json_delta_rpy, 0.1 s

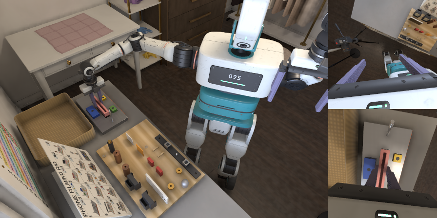R 152 -716 58, 0 0 -100, -85 52 0, 29. L 325 183 536, 0 0 -100, 0 -100 0, 128. Base. Camera 915 -40 1052, -63 -22 -75, -32 95 -1

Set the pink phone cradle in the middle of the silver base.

{"right": {"position": {"x": 0.3, "y": 0.4, "z": -1.6}, "grip": 0.19}}
